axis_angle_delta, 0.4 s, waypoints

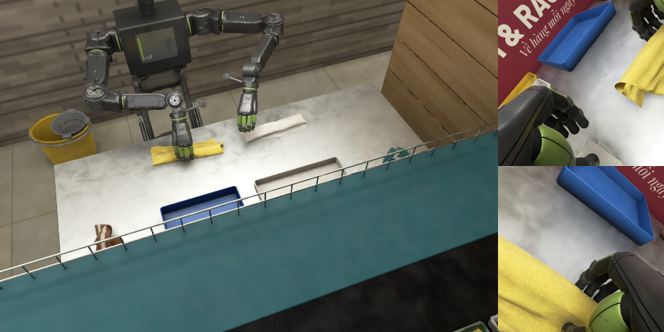R 543 -1 880, 0 0 -100, 99 -12 0, 41, tips 15 19 124, 21 76 125, 4 75 125, -13 73 122, -27 73 109. L 524 240 930, 15 -8 -99, -85 49 -17, 33, tips 15 -23 124, 21 -71 125, 4 -71 125, -12 -71 121, -27 -73 110. Base. Camera 1706 -130 2164, -61 20 -77, 34 94 -2

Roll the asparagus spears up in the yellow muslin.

right position: 0.8 0.0 1.6; rotation: -0.10 0.17 0.98 0.5; gripper: 2.5; thumb: 0.0 1.1 -0.1; index: 0.0 -0.7 0.0; middle: 0.0 -0.3 0.0; ring: 0.0 -0.4 0.0; little: 0.0 -0.2 0.0
left position: 0.0 0.0 0.0; gripper: 3.3; index: 0.0 -0.1 0.0; middle: 0.0 0.0 0.0; ring: 0.0 0.0 0.0; little: 0.0 0.0 0.0
base: 0.0 0.0 0.0
